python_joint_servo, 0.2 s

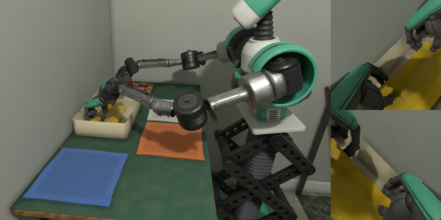R joints 70 34 -62 74 42 -58 33, 688 -177 37, 7 -2 -100, 99 12 7, 26, tips 15 26 124, 24 67 125, 6 67 125, -10 40 66, -22 39 60. L joints 75 13 -67 59 50 -49 24, 694 -10 38, 6 -13 -99, -92 37 -11, 23, tips 15 -28 124, 24 -67 125, 6 -66 125, -10 -40 66, -22 -39 59. Torso joints 219. Base. Camera 397 945 557, 1 -90 -44, -100 -3 4
right.servo_j([1.218, 0.588, -1.090, 1.297, 0.731, -1.011, 0.574])
right.gripper.move(0.026)
right.move_thumb(0.015, 0.026, 0.124)
right.move_index(0.024, 0.067, 0.125)
right.move_middle(0.006, 0.067, 0.125)
right.move_ring(-0.010, 0.040, 0.066)
right.move_little(-0.022, 0.039, 0.060)
left.servo_j([1.303, 0.229, -1.171, 1.021, 0.880, -0.851, 0.424])
left.gripper.move(0.023)
left.move_thumb(0.015, -0.028, 0.124)
left.move_index(0.024, -0.067, 0.125)
left.move_middle(0.006, -0.066, 0.125)
left.move_ring(-0.010, -0.040, 0.066)
left.move_little(-0.022, -0.039, 0.059)
torso.move(0.219)
base.move(0.000, 0.000, 0.000)

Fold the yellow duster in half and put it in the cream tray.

right.servo_j([1.191, 0.617, -1.091, 1.355, 0.665, -0.976, 0.627])
right.move_little(-0.021, 0.039, 0.059)
left.servo_j([1.273, 0.266, -1.180, 1.096, 0.777, -0.781, 0.494])
left.gripper.move(0.014)
left.move_thumb(0.016, -0.033, 0.122)
left.move_index(0.023, -0.065, 0.125)
left.move_middle(0.006, -0.064, 0.124)
left.move_ring(-0.010, -0.040, 0.065)
left.move_little(-0.021, -0.039, 0.058)
